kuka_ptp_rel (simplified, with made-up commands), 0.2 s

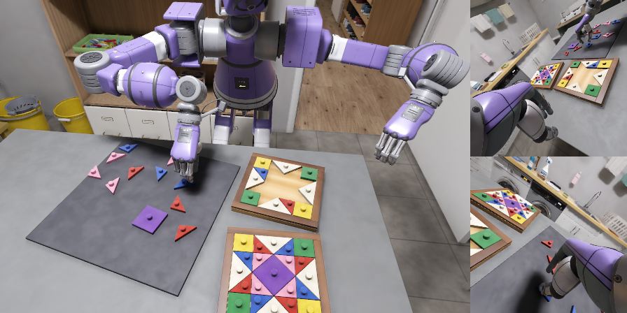R joints 117 42 -90 126 49 -88 89, 493 -91 63, 1 0 -100, 100 -8 1, 13, tips 15 27 125, 15 67 126, 7 43 74, -10 40 66. L joints 31 82 20 102 104 -78 -29, 446 404 150, 0 0 -100, -76 65 0, 25, tips 15 -27 124, 21 -67 125, 4 -67 125, -12 -67 122. Torso joints 365. Base. Camera 1040 86 638, -74 -8 -67, -11 99 1

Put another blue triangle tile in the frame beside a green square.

R: PTP_REL {A1 -1.34, A2 4.22, A3 -0.30, A4 1.71, A5 -1.24, A6 1.72, A7 -1.26}
R: GRIP(12.9)
L: GRIP(24.7)
